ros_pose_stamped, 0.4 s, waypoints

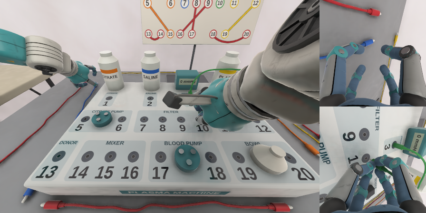R 344 -105 874, 61 0 -80, 56 -71 42, 3, tips 0 -2 123, 13 0 123, 0 14 122, -6 0 127. L 615 326 824, 73 12 -68, 37 77 53, 44, tips 0 28 123, 28 0 123, 0 -29 123, -28 0 123. Base. Head 0 41. Camera 161 0 1051, 75 0 -66, 0 -100 0
right_pose: {position: {x: 0.3438, y: -0.1046, z: 0.8741}, orientation: {x: 0.877, y: 0.359, z: 0.296, w: 0.121}}
right_gripper: {position: 0.0031}
right_thumb: {thumb_x: 0.0000, thumb_y: -0.0022, thumb_z: 0.1232}
right_index: {index_x: 0.0133, index_y: 0.0000, index_z: 0.1226}
right_middle: {middle_x: 0.0000, middle_y: 0.0143, middle_z: 0.1223}
right_ring: {ring_x: -0.0058, ring_y: 0.0000, ring_z: 0.1274}
left_pose: {position: {x: 0.6147, y: 0.3255, z: 0.8237}, orientation: {x: 0.287, y: 0.869, z: 0.185, w: 0.358}}
left_gripper: {position: 0.0436}
left_thumb: {thumb_x: 0.0000, thumb_y: 0.0284, thumb_z: 0.1229}
left_index: {index_x: 0.0283, index_y: 0.0000, index_z: 0.1228}
left_middle: {middle_x: 0.0000, middle_y: -0.0287, middle_z: 0.1231}
left_ring: {ring_x: -0.0284, ring_y: 0.0000, ring_z: 0.1229}
base: {forward: 0.0000, left: 0.0000, turn_left: 0.000}
head: {pan: 0.001, tilt: 0.716}

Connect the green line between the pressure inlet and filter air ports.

right_pose: {position: {x: 0.3440, y: -0.1050, z: 0.8739}, orientation: {x: 0.877, y: 0.359, z: 0.296, w: 0.121}}
right_gripper: {position: 0.0000}
right_thumb: {thumb_x: 0.0000, thumb_y: 0.0128, thumb_z: 0.1135}
right_index: {index_x: -0.0058, index_y: 0.0050, index_z: 0.1106}
right_middle: {middle_x: -0.0050, middle_y: -0.0046, middle_z: 0.1113}
right_ring: {ring_x: 0.0232, ring_y: 0.0000, ring_z: 0.1084}
left_pose: {position: {x: 0.6179, y: 0.3320, z: 0.8113}, orientation: {x: 0.286, y: 0.869, z: 0.183, w: 0.360}}
left_gripper: {position: 0.0440}
left_thumb: {thumb_x: 0.0000, thumb_y: 0.0282, thumb_z: 0.1230}
left_index: {index_x: 0.0284, index_y: 0.0000, index_z: 0.1228}
left_middle: {middle_x: 0.0000, middle_y: -0.0291, middle_z: 0.1231}
left_ring: {ring_x: -0.0285, ring_y: 0.0000, ring_z: 0.1229}
base: {forward: -0.0002, left: 0.0000, turn_left: 0.000}
